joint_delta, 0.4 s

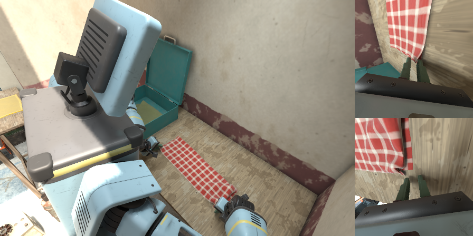R joints 68 64 -96 101 -92 50 -166, 368 -316 20, 0 32 -95, 30 -90 -31, 22. L joints 68 34 -122 124 -1 -96 21, 330 172 30, 71 15 -69, -70 9 -71, 16. Torso joints 517. Base. Camera -10 -488 924, 43 61 -66, 83 -56 2

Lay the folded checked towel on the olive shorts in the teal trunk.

R513525505534476513556503 L498507531549541468506503 B500500500
